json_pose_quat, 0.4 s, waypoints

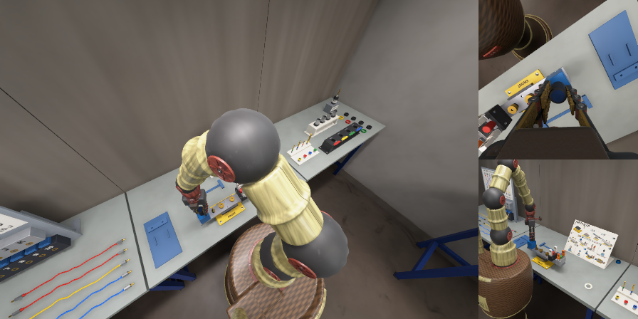R 396 144 1032, -1 0 -100, 50 87 0, 32. Base. Camera 39 152 1822, 52 -35 -78, -55 -84 0
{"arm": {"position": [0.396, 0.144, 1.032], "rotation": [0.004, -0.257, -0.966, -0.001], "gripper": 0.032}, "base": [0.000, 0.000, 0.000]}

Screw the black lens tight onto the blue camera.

{"arm": {"position": [0.396, 0.144, 1.025], "rotation": [0.003, -0.257, -0.966, -0.002], "gripper": 0.023}}
